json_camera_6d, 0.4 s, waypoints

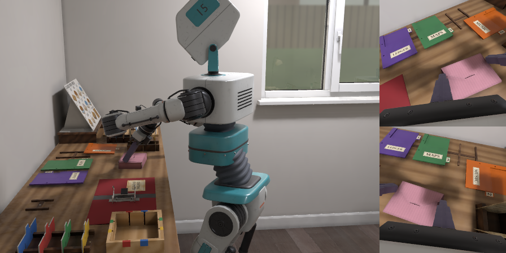R -285 114 2103, -53 84 10, -14 -21 97, 0. L -292 149 1938, -54 78 32, 27 -20 94, 0. Base. Camera 602, 0 -98 -21
{"right": {"position": [-0.285, 0.114, 2.103], "rotation": [-0.839, -0.494, -0.228, -0.141, -0.208, 0.968], "gripper": 0.000}, "left": {"position": [-0.292, 0.149, 1.938], "rotation": [-0.797, -0.595, 0.105, 0.275, -0.203, 0.940], "gripper": 0.000}, "base": [0.000, 0.000, 0.000]}

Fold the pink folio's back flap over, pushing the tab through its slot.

{"right": {"position": [-0.268, 0.058, 2.091], "rotation": [-0.839, -0.495, -0.228, -0.141, -0.208, 0.968], "gripper": 0.000}, "left": {"position": [-0.278, 0.096, 1.915], "rotation": [-0.796, -0.595, 0.106, 0.277, -0.203, 0.939], "gripper": 0.000}, "base": [0.000, 0.000, 0.000]}
